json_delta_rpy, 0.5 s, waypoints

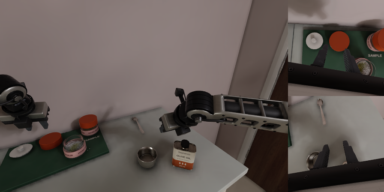R 510 -229 116, 64 5 -77, 8 -100 0, 36. L 633 240 134, 51 10 -86, 5 -100 -8, 40. Base. Camera 129 -26 426, 89 -26 -38, -28 -96 0

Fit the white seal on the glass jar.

{"right": {"position": {"x": 0.1, "y": -0.1, "z": 0.4}}, "left": {"position": {"x": 27.2, "y": 94.0, "z": -65.5}, "rotation": {"roll": -4.4, "pitch": -13.3, "yaw": 33.2}}, "base": {"forward": -0.1, "left": 0.0, "turn_left": 0.0}}
